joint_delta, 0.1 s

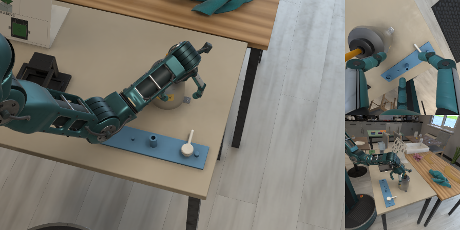R joints -5 29 78 34 -85 125, 569 105 942, 0 0 -100, -44 -90 0, 81, tips 0 -50 152, 42 24 153, -42 24 153. Torso joints 772. Base. Camera 39 -687 2275, 29 46 -84, 85 -52 1

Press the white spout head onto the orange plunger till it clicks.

R552486469544456363501t500500500i500500500m500500500 B500500500
